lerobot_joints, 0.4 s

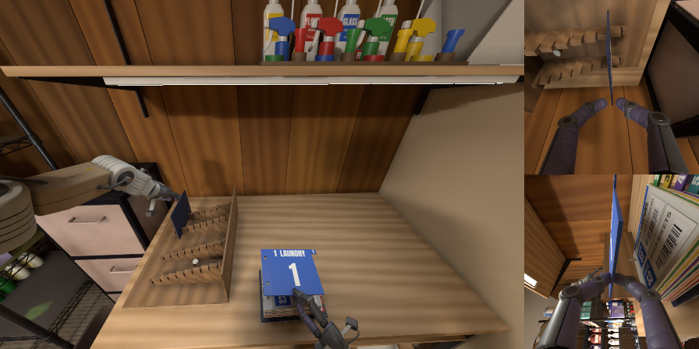R joints -22 24 -38 104 13 17 -168, 337 -107 955, 86 51 0, -4 8 -100, 0, tips 0 -6 145, 0 8 146. L joints 91 27 -111 48 -40 -2 27, 675 349 1033, 61 0 -79, 0 100 -1, 12, tips 0 14 146, 0 -14 147. Torso joints 611. Base. Head -2 32. Camera 106 -4 1502, 85 -3 -53, -3 -100 0
{"right_j1.pos": -21.8, "right_j2.pos": 23.5, "right_j3.pos": -38.1, "right_j4.pos": 104.1, "right_j5.pos": 13.4, "right_j6.pos": 16.6, "right_j7.pos": -167.7, "right_grip.pos": 0, "right_thumb_x.pos": 0.0, "right_thumb_y.pos": -5.6, "right_thumb_z.pos": 144.8, "right_index_x.pos": 0.0, "right_index_y.pos": 8.0, "right_index_z.pos": 145.7, "left_j1.pos": 91.2, "left_j2.pos": 27.2, "left_j3.pos": -110.7, "left_j4.pos": 48.2, "left_j5.pos": -40.3, "left_j6.pos": -2.0, "left_j7.pos": 26.6, "left_grip.pos": 9, "left_thumb_x.pos": 0.0, "left_thumb_y.pos": 14.3, "left_thumb_z.pos": 145.5, "left_index_x.pos": 0.0, "left_index_y.pos": -14.2, "left_index_z.pos": 146.7, "t1.pos": 611.0, "forward.pos": 0.0, "left.pos": 0.0, "turn_left.pos": 0.0, "pan.pos": -1.9, "tilt.pos": 32.0}

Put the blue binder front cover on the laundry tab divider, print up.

{"right_j1.pos": -20.7, "right_j2.pos": 20.9, "right_j3.pos": -39.2, "right_j4.pos": 95.9, "right_j5.pos": 15.5, "right_j6.pos": 22.7, "right_j7.pos": -172.1, "right_grip.pos": 0, "right_thumb_x.pos": 0.0, "right_thumb_y.pos": 19.9, "right_thumb_z.pos": 128.2, "right_index_x.pos": 0.0, "right_index_y.pos": -30.0, "right_index_z.pos": 117.8, "left_j1.pos": 90.4, "left_j2.pos": 26.4, "left_j3.pos": -110.9, "left_j4.pos": 47.5, "left_j5.pos": -40.0, "left_j6.pos": -2.8, "left_j7.pos": 26.7, "left_grip.pos": 10, "left_thumb_x.pos": 0.0, "left_thumb_y.pos": 15.1, "left_thumb_z.pos": 145.5, "left_index_x.pos": 0.0, "left_index_y.pos": -14.2, "left_index_z.pos": 146.7, "t1.pos": 611.0, "forward.pos": 0.1, "left.pos": 0.0, "turn_left.pos": 0.0, "pan.pos": -1.8, "tilt.pos": 32.1}
